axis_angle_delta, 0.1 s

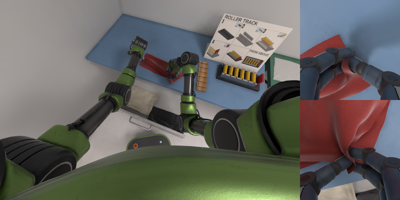R 564 -242 837, 5 -2 -100, -70 -72 -2, 0, tips 0 -6 142, 12 7 144, -12 5 144. L 766 -37 833, 12 -7 -99, 97 22 10, 0, tips 0 1 140, 12 -5 143, -12 -7 145. Base. Head -9 66. Camera 94 -10 1523, 40 -6 -91, -15 -99 0

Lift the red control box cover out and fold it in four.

right position: -0.2 -0.1 -0.2; rotation: -0.53 0.84 0.06 0.4; thumb: 0.0 2.1 -1.3; index: 0.0 -1.7 -0.9; middle: 0.0 -1.5 -0.8
left position: -0.4 0.8 -0.1; rotation: 0.79 0.62 -0.01 0.8; gripper: 0.0; thumb: 0.0 -1.7 -1.1; index: 0.0 1.5 -0.8; middle: 0.0 1.9 -1.0
base: 0.0 0.0 0.0
